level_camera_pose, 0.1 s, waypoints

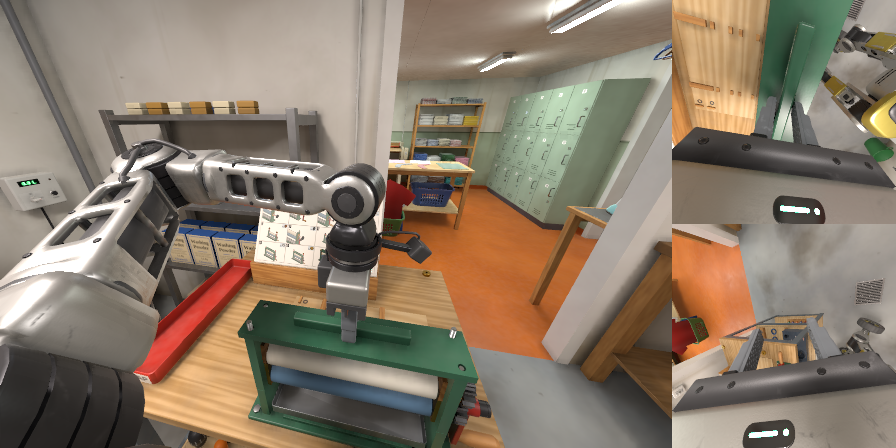R 451 207 -62, 29 88 38, -9 42 -90, 61. L 22 284 248, 0 100 0, -20 0 -98, 23. Base. Head 37 25. Camera 536, 0 42 91, 100 0 0
R613552234529588538491542410061 L506571312500600500480500402023 B500500500 E500500

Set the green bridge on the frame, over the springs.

R613552234529588539491543410061 L506572312500600500480500402029
